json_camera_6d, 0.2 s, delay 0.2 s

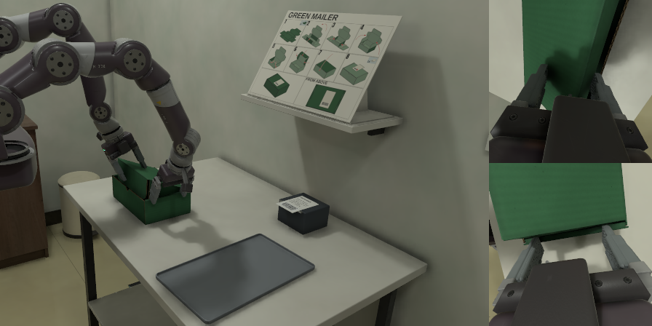R -234 97 1319, -34 69 64, 79 -16 60, 94. L -368 25 1414, 33 84 43, -74 52 -43, 68. Base. Camera 632, 5 -94 -33
{"right": {"position": [-0.234, 0.097, 1.319], "rotation": [-0.516, -0.703, 0.490, 0.787, -0.163, 0.596], "gripper": 0.094}, "left": {"position": [-0.368, 0.025, 1.414], "rotation": [0.579, 0.180, -0.795, -0.743, 0.517, -0.425], "gripper": 0.068}, "base": [0.000, 0.000, 0.000]}

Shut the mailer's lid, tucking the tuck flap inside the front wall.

{"right": {"position": [-0.236, 0.108, 1.323], "rotation": [-0.515, -0.692, 0.505, 0.791, -0.158, 0.590], "gripper": 0.094}, "left": {"position": [-0.376, 0.034, 1.411], "rotation": [0.587, 0.184, -0.789, -0.756, 0.472, -0.452], "gripper": 0.078}, "base": [0.000, 0.000, 0.000]}
